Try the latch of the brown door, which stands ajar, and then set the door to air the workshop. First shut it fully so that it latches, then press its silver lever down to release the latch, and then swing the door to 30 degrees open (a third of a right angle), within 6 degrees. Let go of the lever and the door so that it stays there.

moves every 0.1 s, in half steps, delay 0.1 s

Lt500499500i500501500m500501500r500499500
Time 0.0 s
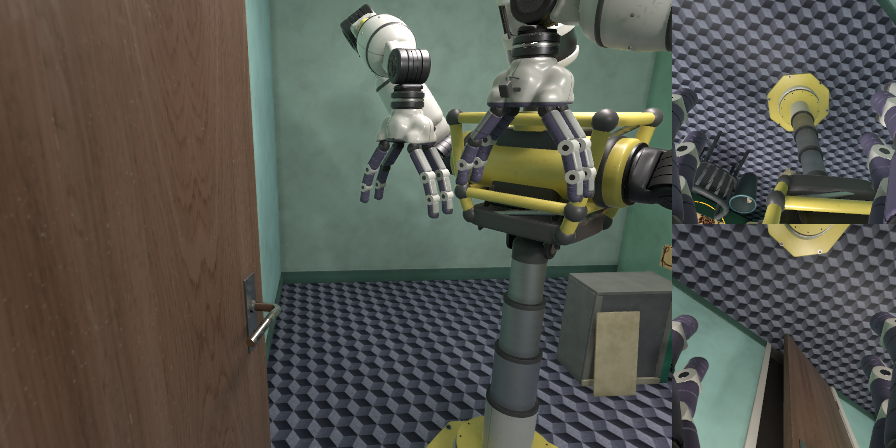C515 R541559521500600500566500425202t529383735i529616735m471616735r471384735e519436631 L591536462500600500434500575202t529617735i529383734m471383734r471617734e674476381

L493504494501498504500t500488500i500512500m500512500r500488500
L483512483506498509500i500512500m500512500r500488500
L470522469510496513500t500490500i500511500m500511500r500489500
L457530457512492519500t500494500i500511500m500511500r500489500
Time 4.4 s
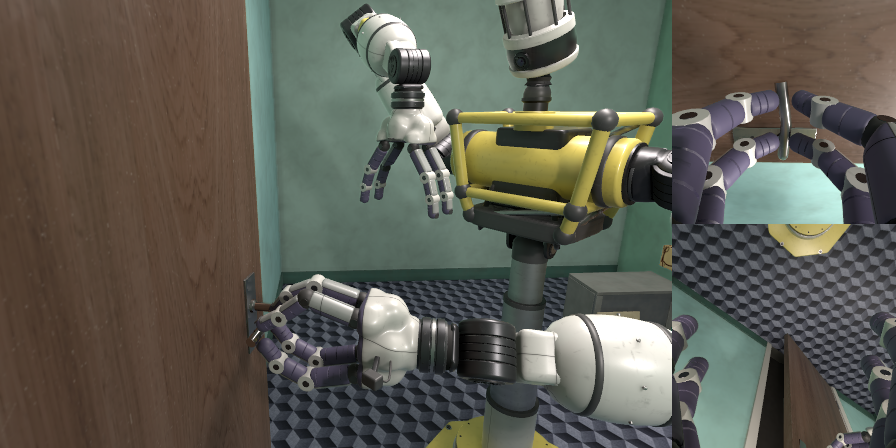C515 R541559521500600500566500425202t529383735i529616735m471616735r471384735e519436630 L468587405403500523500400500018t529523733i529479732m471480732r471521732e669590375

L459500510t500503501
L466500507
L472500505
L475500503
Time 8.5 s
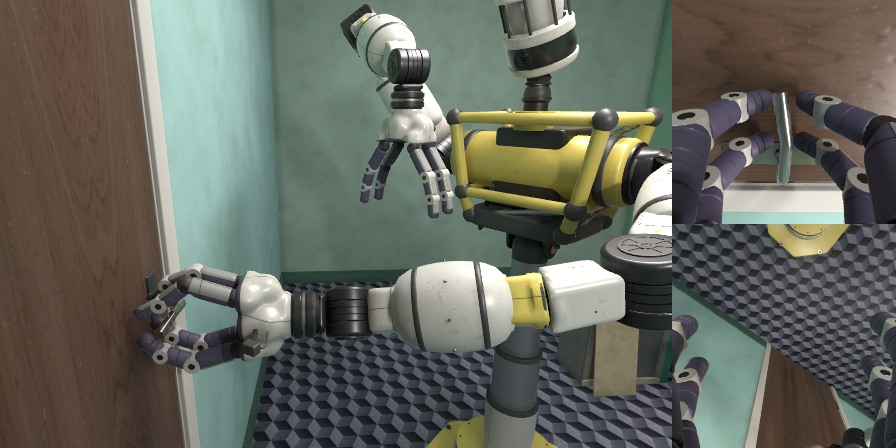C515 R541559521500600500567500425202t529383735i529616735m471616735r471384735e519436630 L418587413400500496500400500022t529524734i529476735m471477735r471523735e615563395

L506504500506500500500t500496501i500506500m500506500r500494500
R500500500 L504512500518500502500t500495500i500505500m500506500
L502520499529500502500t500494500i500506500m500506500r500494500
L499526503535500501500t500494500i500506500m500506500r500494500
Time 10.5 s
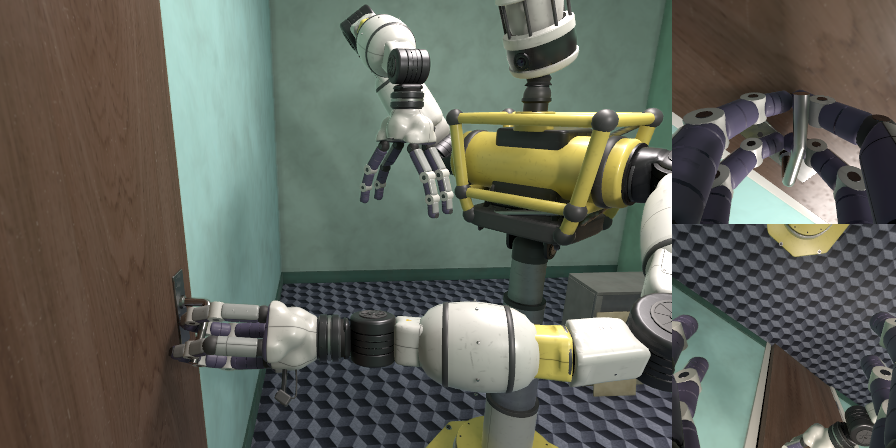C515 R541559521500600500566500425202t529383735i529616735m471616735r471384735e519437631 L432600418400501503497429430000t529518733i529499728m471490732r471510731e633589391

L565498489482512503500t500495498i500494502m500499499r500501499
L565494485475514503500t500504501i500481506m500486503r500514503
L564492483475514503500t500505501i500480506m500485504r500515504
L565492480476514505500t500503501i500485504m500489503r500511503
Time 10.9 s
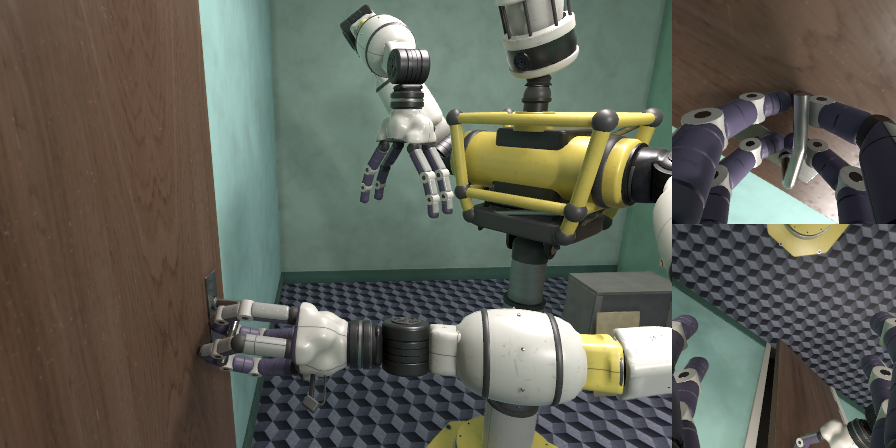C515 R541559521500600500566500425202t529383735i529616735m471616735r471384735e519437631 L445598414401501511493419442009t529522735i529488732m471484732r471516732e646588382

L563492479478514504500t500496499i500495501m500496501r500503501
L563490475476514505500t500492499m500501500r500499500
L563488475477514507500t500490498i500501500m500502500r500498500
L561492476479512506500t500490498m500502500r500498500
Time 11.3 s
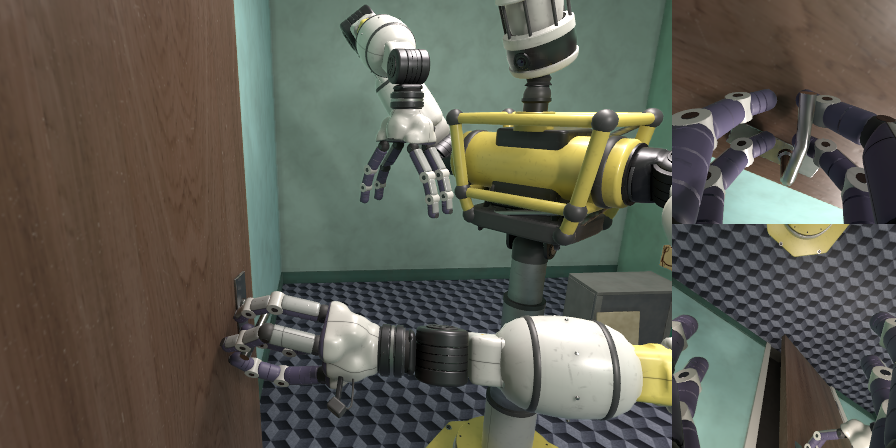C515 R541559521500600500566500425202t529383735i529616735m471616735r471384735e519437631 L459595409402501520491409459020t529524736i529479734m471477734r471523734e660591378

L561492476481512507500t500491498i500501500m500502500r500498500
L559492476486512508500t500492498i500501500
L559498476490514506500i500501500
L559496476490512506500m500501500r500499500
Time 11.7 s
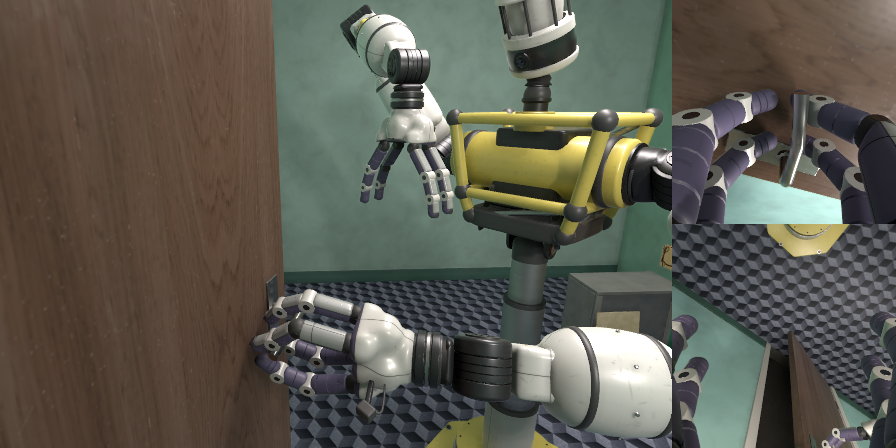C515 R541559521500600500566500425202t529383735i529616735m471616735r471384735e519437631 L470593405404501527491405471013t529518735i529480734m471479734r471521734e669596377

L555496476490512506500m500501500
L551498477491512506500r500499500
L549500476495510504500t501497499i500501500m500501500r500499500
L543500478497510503500m500501500
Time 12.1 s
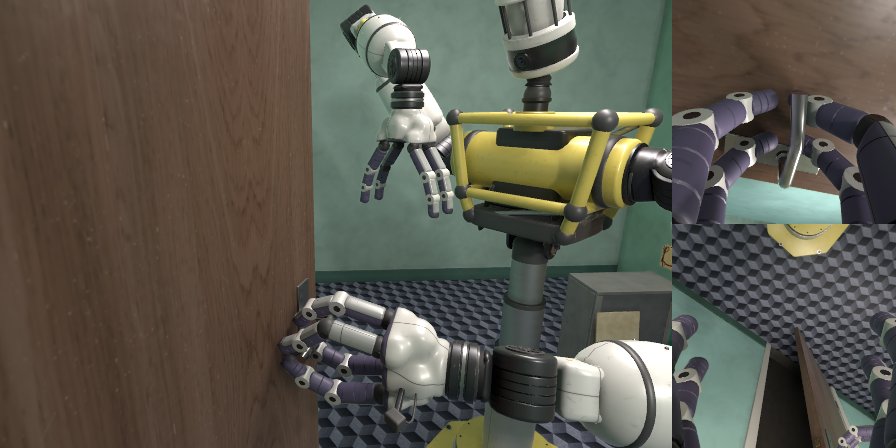C515 R541559521500600500566500425202t529383735i529616735m471616735r471384735e519437631 L482592399406501535491402480010t529516734i529480734m471480734r471520734e678601378

L539500480495510504500t501498499
L536500481495508504500t500499499
L531500481495506504500
L527498483495506504500t499499499
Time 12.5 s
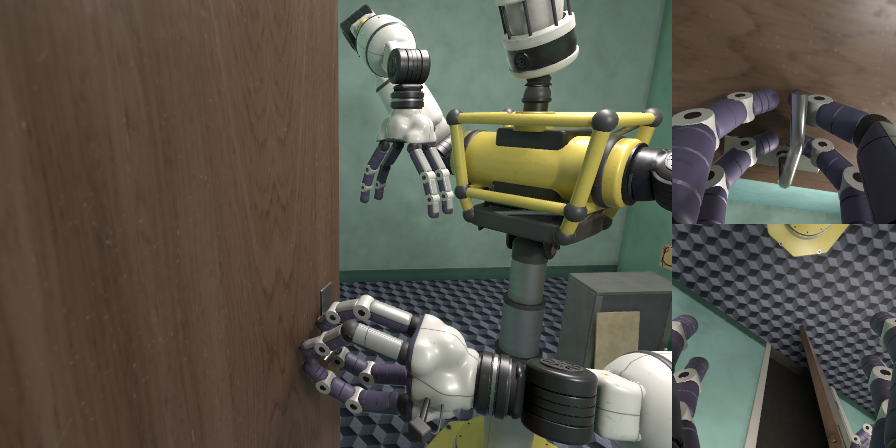C515 R541559521500600500566500425202t529383735i529616735m471616735r471384735e519437631 L492591395409500541493401485010t530517734i529481734m471481734r471519734e685604378

L525500486494506502500t499499499
L521498487495506504500t499500500
L517494489493504505500t500501500
L512494493493504505500t500502501
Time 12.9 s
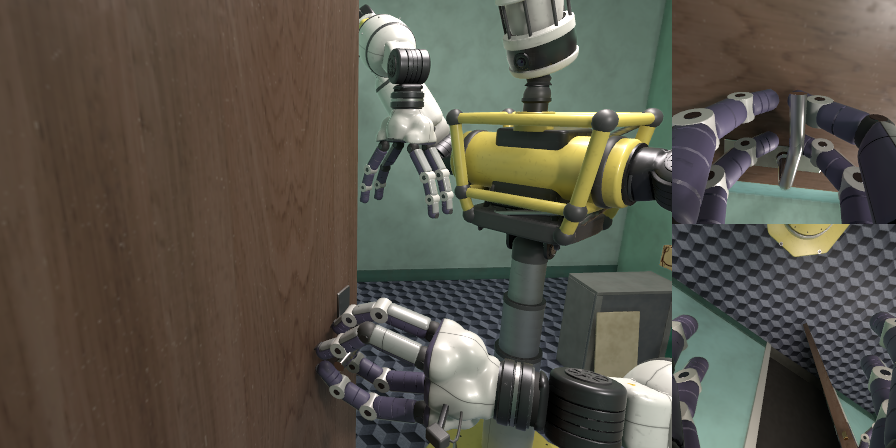C515 R541559521500600500566500425202t529383735i529616735m471616735r471384735e519437631 L497590392410500544494401489009t529516733i529481734m471481734r471519734e687604378

L509492494493504503500t500509501i500494500m500494500r500506500
L505494496493502503500t500520501i500482500m500480500r500518500
L503492497493500505500t500522500i500479500m500477500r500521500
L504496499494500502500m500484500
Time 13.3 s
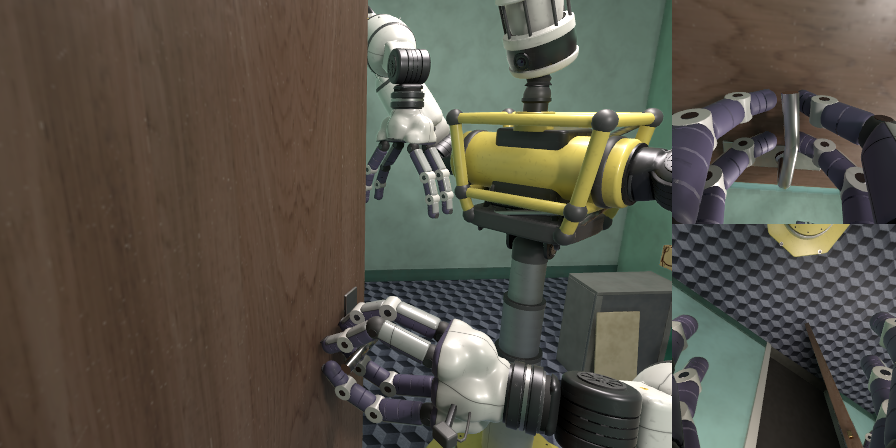C515 R541559521500600500566500425202t529383735i529616735m471616735r471384735e519437631 L499589391411500546497400494025t529526735i529475734m471475734r471525734e687604378

Lt500506500
L499500498
hold
hold
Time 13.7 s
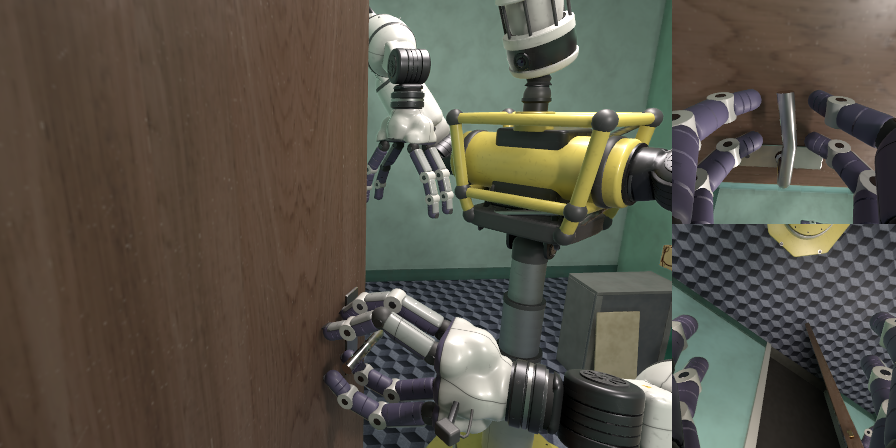C515 R541559521500600500566500425202t529383735i529616735m471616735r471384735e519437631 L499588390411501546498400497056t529541735i529460734m471459734r471541734e688604378

hold
L513500495
L527500487
L542500477
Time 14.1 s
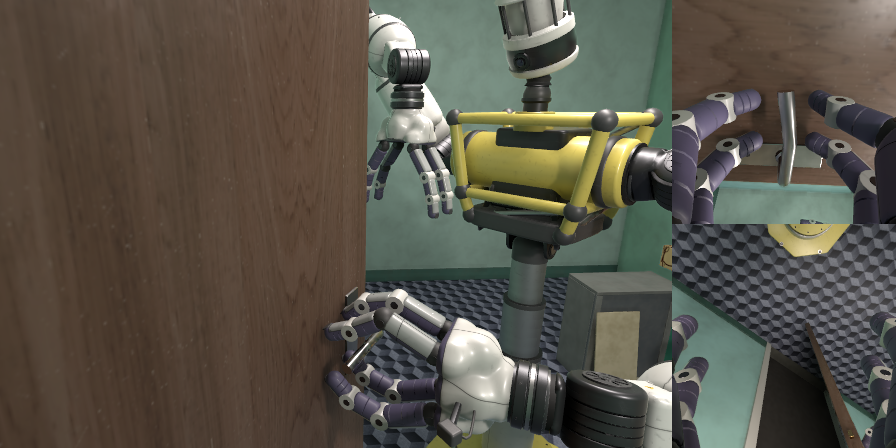C515 R541559521500600500566500425202t529383735i529616735m471616735r471384735e519437631 L502588389411501545498400497056t529541735i529460734m471459734r471541734e690604378

L550500474
L557502471
L559500470
L559500470
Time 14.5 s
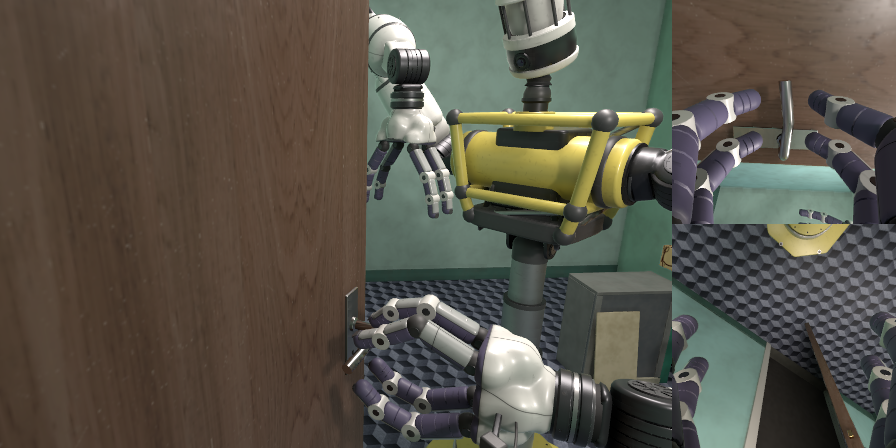C515 R541559521500600500566500425202t529383735i529616735m471616735r471384735e519437631 L514588383411501545497400497056t529541735i529459734m471459734r471541734e701603377

L554498472
L541500477
L528500484e521494498
L514500492e510494498
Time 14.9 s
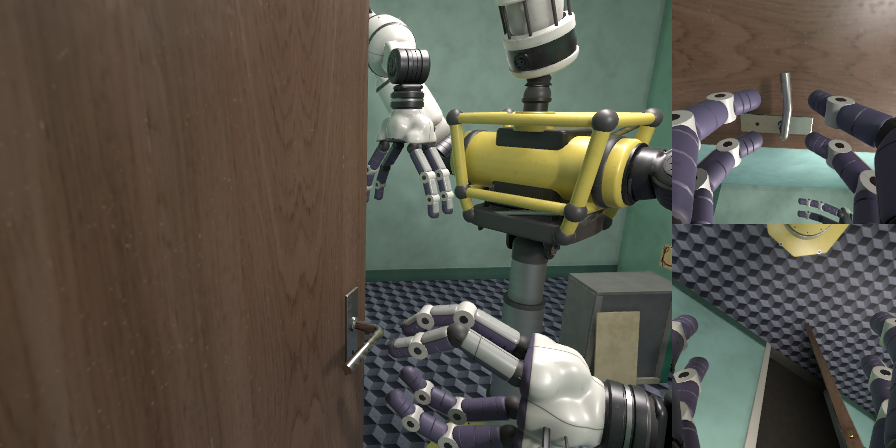C515 R541559521500600500566500425202t529383735i529616735m471616735r471384735e519437631 L523588378411501545498400497056t529541735i529459734m471459734r471541734e709602377

hold
hold
hold
hold
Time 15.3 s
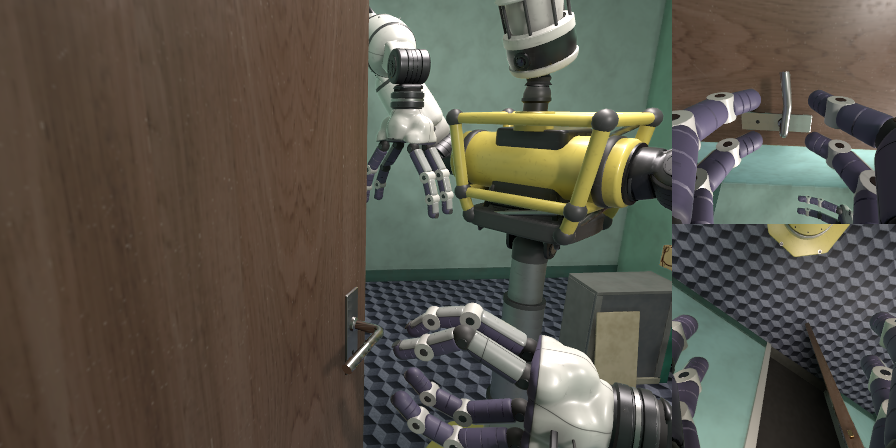C515 R541559521500600500566500425202t529383735i529616735m471616735r471384735e519436631 L523588378411500546498400497056t529541735i529459734m471459734r471541734e709602377

hold
hold
hold
hold
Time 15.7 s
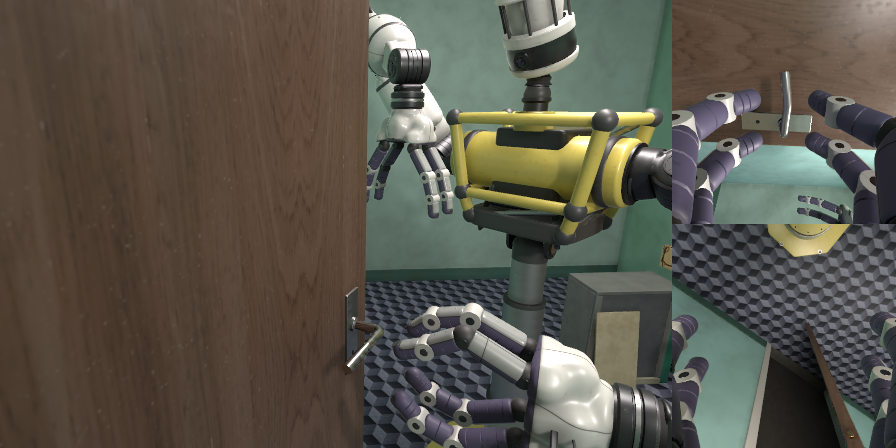C515 R541559521500600500566500425202t529383735i529616735m471616735r471384735e519436631 L523588378411500546498400497056t529541735i529459734m471459734r471541734e709602377

hold
hold
hold
hold
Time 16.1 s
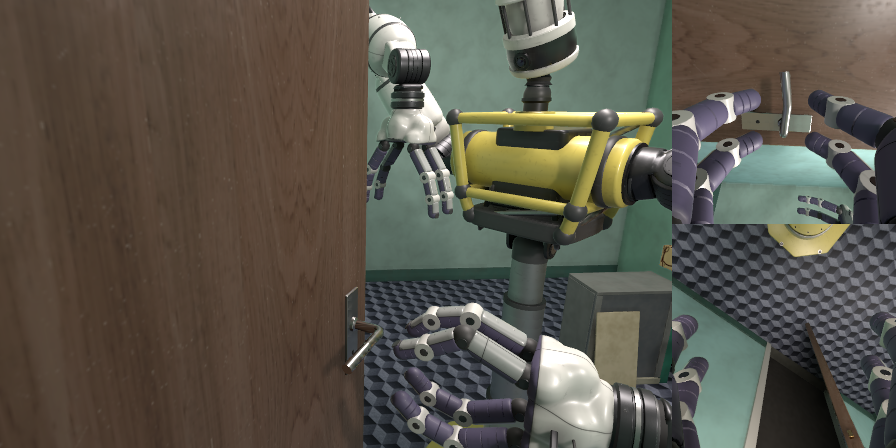C515 R541559521500600500566500425202t529383735i529616735m471616735r471384735e519436631 L523588378411500546498400497056t529541735i529459734m471459734r471541734e709602377

done
